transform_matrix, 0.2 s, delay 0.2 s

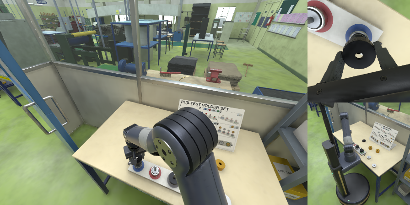R 286 393 109, 0 0 -100, -70 71 0, 57. Base. Camera 21 187 753, 74 29 -61, 37 -93 0
matrix: -0.714 -0.700 -0.004 0.286 -0.700 0.714 -0.004 0.393 0.006 0.000 -1.000 0.109; gripper: 0.057
base: 0.000 0.000 0.000

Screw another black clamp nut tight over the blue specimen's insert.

matrix: -0.714 -0.700 -0.003 0.285 -0.700 0.714 -0.003 0.393 0.005 0.000 -1.000 0.081; gripper: 0.047
